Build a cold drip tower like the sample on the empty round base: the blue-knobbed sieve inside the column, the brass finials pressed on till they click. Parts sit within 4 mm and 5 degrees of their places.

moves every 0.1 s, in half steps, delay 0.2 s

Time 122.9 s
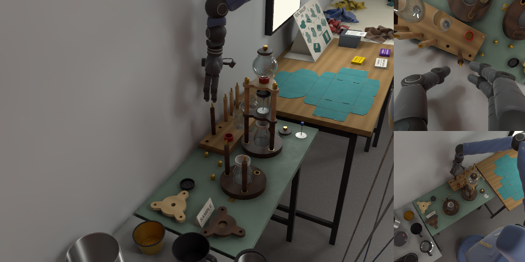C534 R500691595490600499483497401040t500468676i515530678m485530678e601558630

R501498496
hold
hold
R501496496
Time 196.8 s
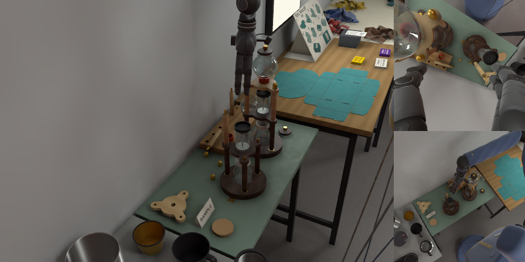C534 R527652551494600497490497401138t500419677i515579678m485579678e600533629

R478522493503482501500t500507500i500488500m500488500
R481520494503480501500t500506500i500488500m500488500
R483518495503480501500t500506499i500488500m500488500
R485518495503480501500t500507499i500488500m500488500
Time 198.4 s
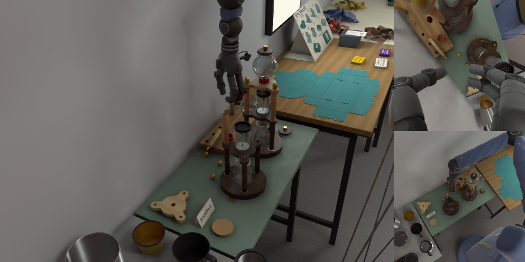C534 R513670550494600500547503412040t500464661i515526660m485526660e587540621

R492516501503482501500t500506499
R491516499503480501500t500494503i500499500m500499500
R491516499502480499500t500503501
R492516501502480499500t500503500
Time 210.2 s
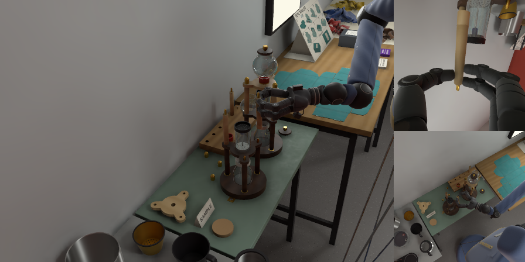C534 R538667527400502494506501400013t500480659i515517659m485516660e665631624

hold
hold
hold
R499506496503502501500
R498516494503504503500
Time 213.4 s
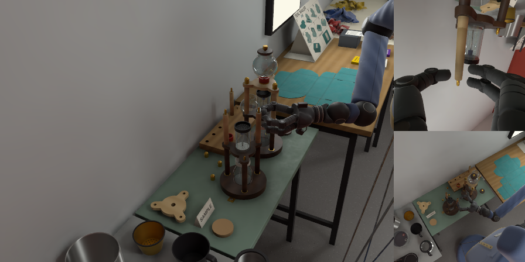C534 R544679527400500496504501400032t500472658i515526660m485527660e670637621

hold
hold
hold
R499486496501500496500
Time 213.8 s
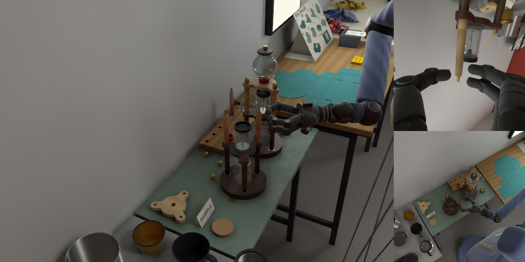C534 R546679527400500496504501400032t500472658i515526660m485527660e671637621

R499472496500500487500e499472522
R495458498499500479500e496456531
R490450497498500471500e494448536
R486448497498500467500e488442538
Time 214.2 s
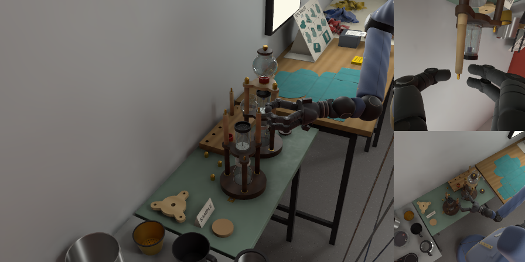C534 R545674527400508496504500400032t500472658i515526660m485527660e671632624

R483452495500500464500e476438539
R482454496499500462500
R482458496499500462500
R483466495499500468500
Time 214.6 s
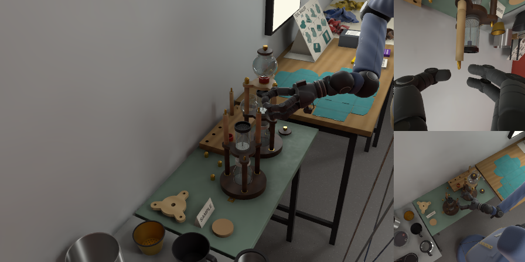C534 R541664527407537496503498400032t500472658i515526660m485527660e665621631

R485474495499500475500e471422536
R489478493498500477500e473412537
R490480491497498480500e462398537
R491484486498498484500e450392533
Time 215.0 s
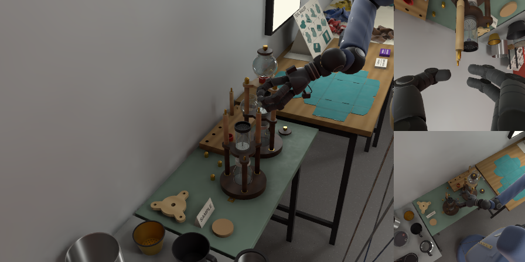C534 R539659527414552496502497400032t500472658i515526660m485527660e656608637

R494490494499500485500e446392528
R495492493499500485500e434388522
R495494487499498485500e417388513
R496494495499498485500e412380504
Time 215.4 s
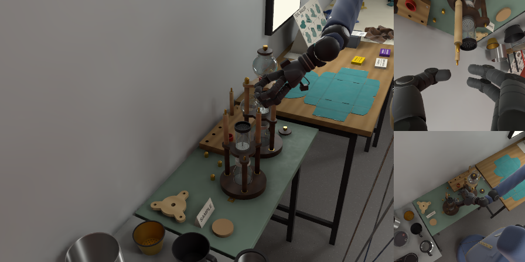C534 R537656526420560497501496400032t500472658i515526660m485527660e644589642

R494492500500500483500e398378495
R492490503501500478500e385372482
R488488502500502477500e387382471
R488490502502502476500e404400469
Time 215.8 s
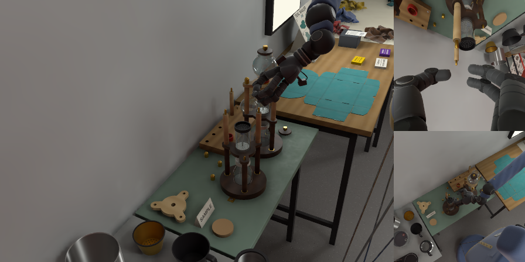C534 R535654526427568496502496400032t500472658i515526660m485527660e624568640

R485486499502502471500e409402461
R478478497502504463500e408390453
R471476498500504460500e421388452
R469476496502504459500e437408455
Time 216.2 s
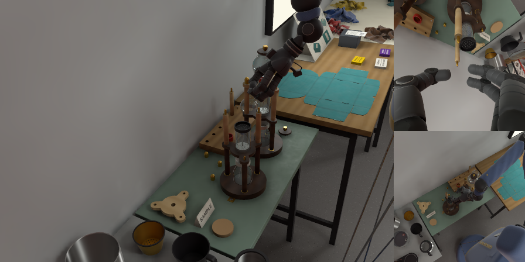C534 R530650527442581497499496400032t500472658i515526660m485527660e605547633

R469476496502504459500e449428459
R466474495500504460500e451424454
R464478496500504460500e449430448
R458476496503504461500
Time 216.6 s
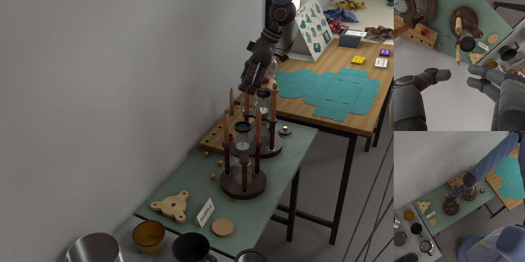C534 R525647527464593499496497400032t500472658i515526660m485527660e592529623

R454480496502504463500
R453488494502504465500
R460496495502502471500
R473506495501502480500
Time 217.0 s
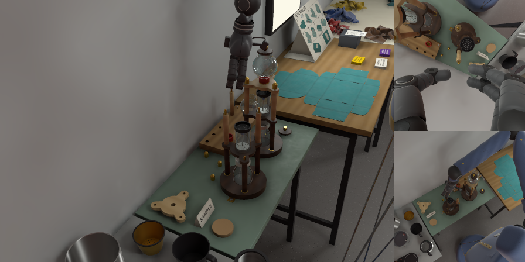C534 R515643528490600500492500400032t500472658i515526660m485527660e580520611

R488510496500502489500
hold
hold
hold
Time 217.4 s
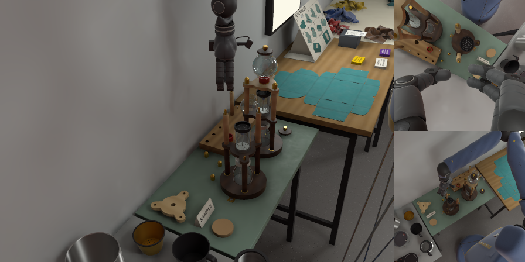C534 R512645527500600501491501400032t500472658i515526660m485527660e575521607

hold
Rt500498503i500503503m500502503
Rt500486514i500516513m500515513
Rt500464521i500539520m500539520
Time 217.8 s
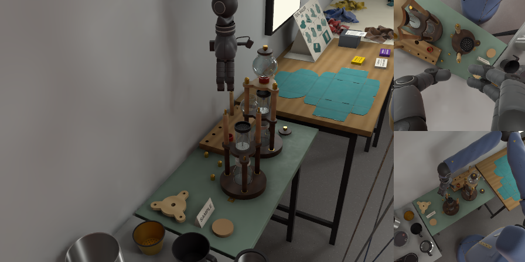C534 R512645527500600501491501400033t500471659i515527660m485527660e574521606

R501498497t500449516i500549516m500549516
Rt500453505i500543506m500543506
Rt500470497m500524499
Rt500486497i500515497m500515497
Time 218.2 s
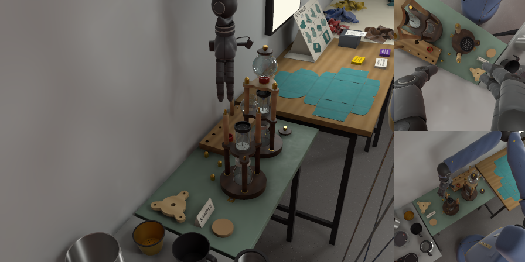C534 R512645527500600501491501400131t500422680i515576681m485576681e575521606

hold
Rm500505499
R501494497t500509500i500492500m500491500e502492499
R500490500t500512500i500488500m500488500e502478495
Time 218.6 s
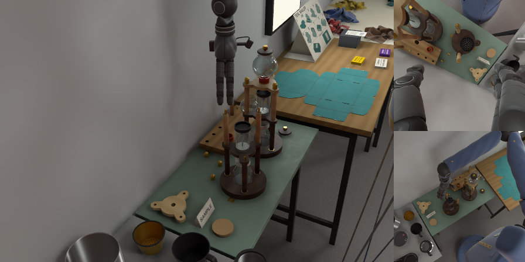C534 R512645527500600501491501400152t500408677i515590678m485590678e575521606

R501486508t500511500i500489500m500489500e510466498
R503484520t500509499i500490499m500490499e519464506
R507488536t500507500i500489500m500489500
R505492549t500506500i500489500m500489500
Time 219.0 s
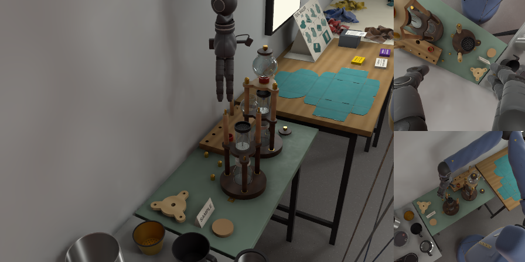C534 R512643530500600501491501400132t500421677i515576678m485576678e576514606

R506500557500502500500t500506500i500489500m500489500
R507504559t500507500i500489500m500489500
R507508559501504502500t500507500i500489500m500489500e538508535
R506508557t500508500i500489500m500488500e537506531
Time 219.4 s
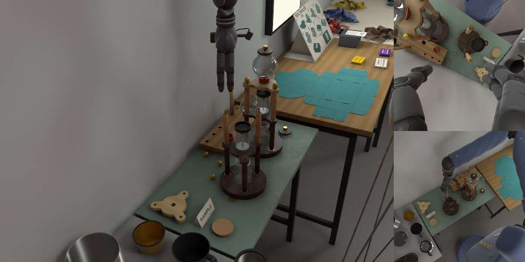C534 R513643543500600500490500400110t500430677i515562678m485563678e584515613

R508508557501502502500t500509500i500488500m500488500e537510531
R508510557t500509500i500488500m500488500e538514533
R506514557501502502500t500509500i500488500m500488500
R507516559501504502500t500509500i500488500m500488500e536534534
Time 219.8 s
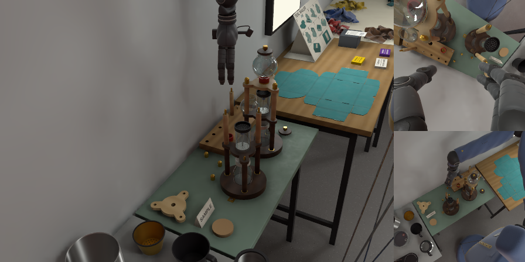C534 R514645556499600500489500401086t500440677i515549678m485549678e592516619

R506514557t500509500i500488500m500488500
R506516557500504500500t500511500i500488500m500488500
R506516557501504502500t500511500i500494500m500494500
R507516555501504502500t500512500i500494500m500494500
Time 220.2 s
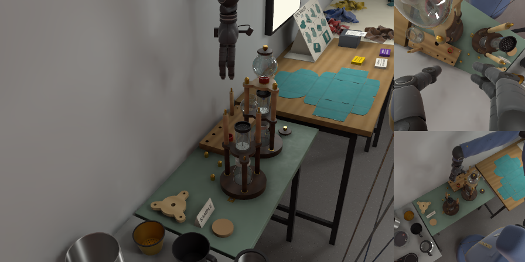C534 R516649569498600500486499401061t500451677i515535678m485535678e600521626

R508518557t500512500i500496500m500496500
R507518555499502503500t500513500e534516522
R505520556499504503500t500503499i500496499m500496499e530514519
R505518556501504502500t500503500i500499500m500499500
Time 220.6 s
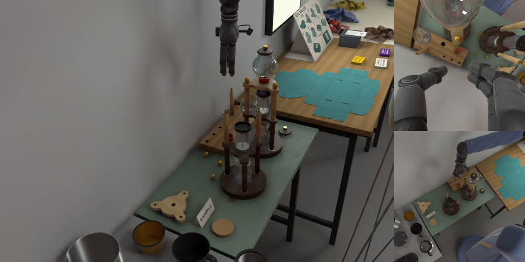C534 R517654582497600499484499401041t500466677i515529678m485529678e607524631

R507520555501504502500t500503500
R507520555501502504500t500504500
R507524555501502504500
R507524555501504502500
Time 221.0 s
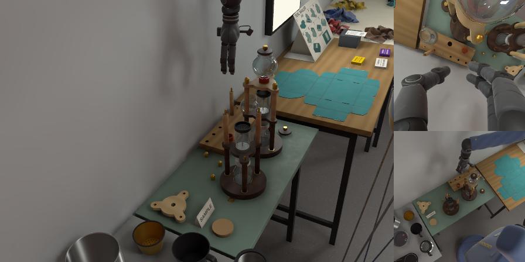C534 R518659595495600499482498402035t500470677i515528678m485528678e614528635

R507524553e519520512
R505526554501504502500e516514509
R506528551
R506528551501502502500
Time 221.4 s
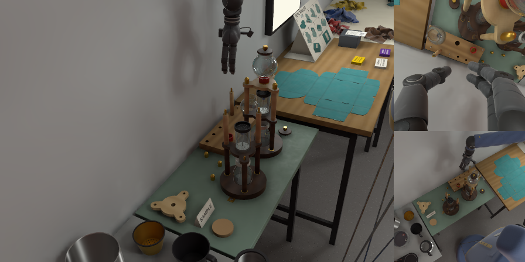C534 R519666609494600499479498402035t500470677i515528678m485528678e618531637

R506528551499502503500
R508532550501504502500
R506534547501504502500
R505534543
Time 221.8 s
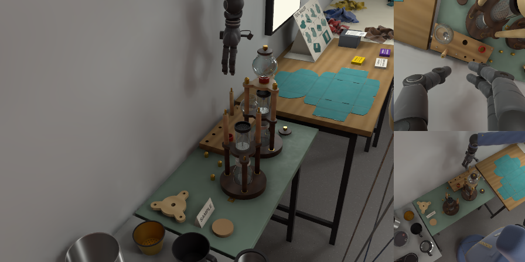C534 R521673620494600498477497403035t500470677i515528678m485528678e622536639

R505538543501502502500
R504542541e499528503
R506546534501502502500e496528501
R505548526e496532501
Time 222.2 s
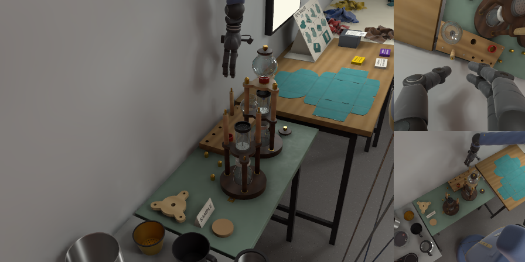C534 R521682629493600498476496403035t500470677i515528678m485528678e623541640

R504546516e494534500
R501538504e491526499
R500528500
R501518497
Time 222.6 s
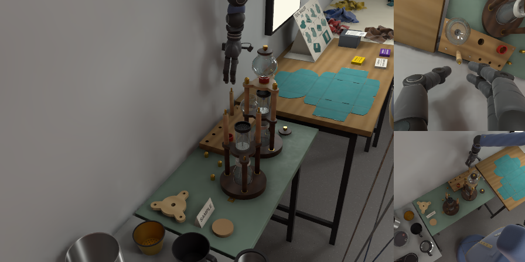C534 R522692634492600498475496403035t500470677i515528678m485528678e621547640

R501508496
R501502496
hold
hold
